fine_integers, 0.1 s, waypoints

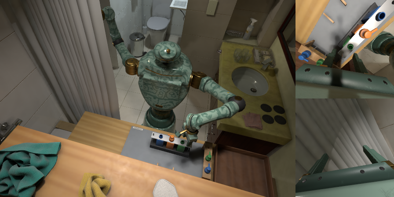R 108 -548 674, 87 -47 15, -40 -85 -35, 110. L 476 244 215, 0 -1 -100, -88 -48 1, 52. Base. Camera 1043 144 1213, -62 -17 -76, -28 96 2
10798,-54821,67413,18062,-8298,22947,11000,47581,24357,21531,26941,-16010,43,5205,0,0,0

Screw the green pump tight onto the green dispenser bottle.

10813,-54814,67409,18019,-8291,22968,11000,48521,28375,21542,29574,-10580,-58,5205,-17,-17,4
